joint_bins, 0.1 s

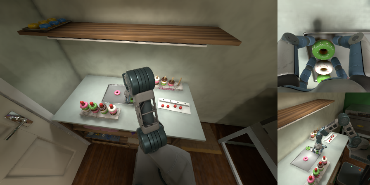R joints -55 26 27 109 5 37 -23, 525 308 27, 14 0 -99, 66 75 9, 65, tips 0 -42 157, 42 0 157, 0 42 158, -43 0 157. Torso joints 588. Base. Camera 18 174 707, 66 9 -75, 14 -99 0

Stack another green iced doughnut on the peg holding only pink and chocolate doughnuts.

128 128 128 128 128 128 128 88 128 129 128 127 128 128 128 126 128 129 128 128 128 128 128 128
